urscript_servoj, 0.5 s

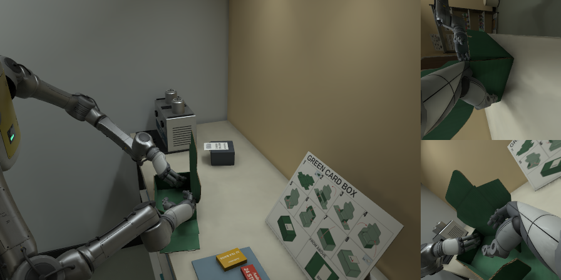R joints 14 36 -33 99 101 -17 18, 594 -90 921, 2 98 -18, 100 -2 2, 52, tips 13 17 134, 25 85 135, 6 84 136, -12 85 131. L joints 37 44 -71 79 -39 8 28, 659 111 852, 77 -15 -62, 19 98 0, 5, tips 17 -42 133, 24 -63 133, 6 -63 134, -12 -63 131. Torso joints 839. Base. Camera 376 -1119 1651, 29 85 -43, 95 -32 -1
servoj([0.2369, 0.6256, -0.5720, 1.7249, 1.7679, -0.3051, 0.3057]) # right
rq_move(128) # right
set_thumb([0.013, 0.017, 0.134]) # right
set_index([0.025, 0.085, 0.135]) # right
set_middle([0.006, 0.084, 0.136]) # right
set_ring([-0.012, 0.085, 0.131]) # right
servoj([0.6473, 0.7648, -1.2450, 1.3792, -0.6819, 0.1333, 0.4964]) # left
rq_move(244) # left
set_thumb([0.017, -0.042, 0.133]) # left
set_index([0.024, -0.063, 0.133]) # left
set_middle([0.006, -0.063, 0.134]) # left
set_ring([-0.012, -0.063, 0.131]) # left
set_torso([0.839])
set_base([0.000, 0.000, 0.0000])

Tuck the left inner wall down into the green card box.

servoj([0.2512, 0.6247, -0.5740, 1.7040, 1.7780, -0.3200, 0.3245]) # right
rq_move(126) # right
set_index([0.025, 0.084, 0.136]) # right
set_middle([0.006, 0.087, 0.135]) # right
set_ring([-0.016, 0.085, 0.132]) # right
servoj([0.5450, 0.6907, -1.1133, 1.3206, -0.7073, 0.1907, 0.3495]) # left
rq_move(255) # left
set_thumb([0.019, -0.059, 0.127]) # left
set_index([0.024, -0.061, 0.133]) # left
set_middle([0.006, -0.059, 0.132]) # left
set_ring([-0.012, -0.059, 0.130]) # left
set_torso([0.838])
set_base([0.000, 0.000, 0.0003])
